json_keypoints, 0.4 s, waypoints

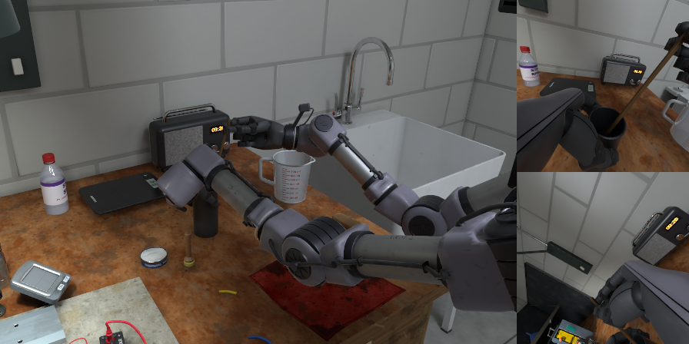R 747 -45 258, 27 96 12, 96 -26 -6, 0, tips 15 37 124, 21 52 125, 5 52 125, -12 42 57, -28 39 52. L 752 30 95, -6 -71 -71, -100 8 0, 55, tips 15 -14 125, 24 -83 126, 5 -84 126, -14 -80 122, -35 -79 109. Base. Camera 3 739 659, 58 -69 -43, -76 -65 3
{"right": {"points": [715.1, -159.8, 243.6, 737.9, -42.4, 258.3, 757.1, -47.7, 257.2], "thumb": [14.9, 37.5, 124.0], "index": [20.9, 52.2, 125.3], "middle": [5.0, 52.1, 125.0], "ring": [-11.7, 41.8, 56.7], "little": [-27.5, 39.2, 51.6]}, "left": {"points": [759.7, 115.2, 180.0, 714.8, 33.6, 95.5, 789.9, 27.4, 95.1], "thumb": [15.4, -13.5, 124.6], "index": [23.8, -83.2, 125.6], "middle": [5.0, -84.5, 125.5], "ring": [-13.7, -80.2, 121.8], "little": [-34.7, -78.6, 109.3]}, "base": [0.0, 0.0, 0.000]}

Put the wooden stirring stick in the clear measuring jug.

{"right": {"points": [713.0, -172.0, 322.5, 736.8, -54.8, 336.7, 756.0, -60.4, 336.3], "thumb": [16.1, 47.5, 120.5], "index": [20.9, 46.9, 123.2], "middle": [5.0, 48.2, 123.0], "ring": [-11.5, 41.3, 57.0], "little": [-27.3, 39.1, 51.7]}, "left": {"points": [759.4, 115.2, 180.1, 721.7, 33.0, 95.6, 782.4, 28.0, 95.3], "thumb": [16.2, -25.5, 123.5], "index": [23.9, -78.5, 125.4], "middle": [5.0, -78.7, 124.8], "ring": [-13.8, -78.5, 121.7], "little": [-35.2, -78.9, 109.3]}, "base": [0.1, 0.0, 0.000]}
